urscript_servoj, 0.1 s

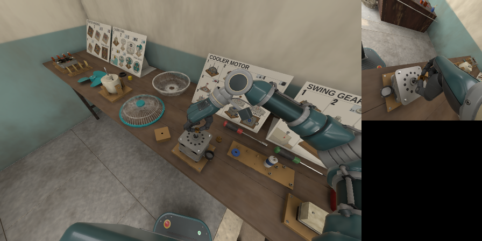R joints 76 38 -69 109 108 -77 -42, 418 12 167, 0 1 -100, -35 94 1, 7, tips 18 31 107, 18 61 108, 6 45 62, -10 43 56, -22 42 50. Torso joints 642. Base. Camera 129 13 560, 63 13 -76, 20 -98 0
servoj([1.3284, 0.6643, -1.2074, 1.9027, 1.8896, -1.3396, -0.7353])
rq_move(237)
set_thumb([0.018, 0.031, 0.107])
set_index([0.018, 0.061, 0.108])
set_middle([0.006, 0.045, 0.062])
set_ring([-0.010, 0.043, 0.056])
set_little([-0.022, 0.042, 0.050])
set_torso([0.642])
set_base([0.000, 0.000, 0.0000])

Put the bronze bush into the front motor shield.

servoj([1.2997, 0.6712, -1.2338, 1.9037, 1.8637, -1.3098, -0.7587])
rq_move(255)
set_thumb([0.018, 0.034, 0.104])
set_index([0.019, 0.054, 0.106])
set_middle([0.006, 0.044, 0.063])
set_torso([0.643])
set_base([0.000, 0.000, 0.0002])
